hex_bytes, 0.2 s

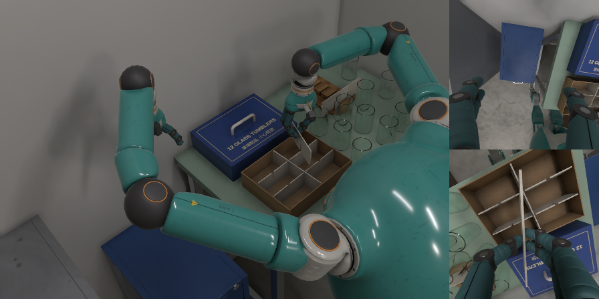R 125 1014 1044, -8 100 -2, -94 -8 -32, 0, tips 0 -8 145, 12 6 146, -12 6 146. L -241 892 855, 0 100 0, 71 0 71, 126, tips 0 75 145, 12 -74 147, -12 -74 147. Base. Camera 1968, -6 72 70, 100 8 0

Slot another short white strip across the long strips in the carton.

95897182C80983E63EFFF800800800800800800800800800800800800800800800000800800800800800800800800800800800800
